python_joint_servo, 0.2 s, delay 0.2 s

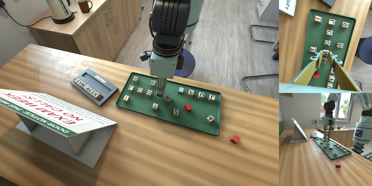R joints -4 51 103 0 26 90, 810 51 56, 0 0 -100, -100 -6 0, 27. Torso joints 155. Camera 1179 107 592, -51 -23 -83, -33 94 -5
arm.servo_j([-0.064, 0.891, 1.796, 0.005, 0.452, 1.566])
arm.gripper.move(0.027)
torso.move(0.155)

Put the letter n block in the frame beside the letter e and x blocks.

arm.servo_j([-0.002, 0.851, 1.797, 0.006, 0.498, 1.547])
arm.gripper.move(0.017)
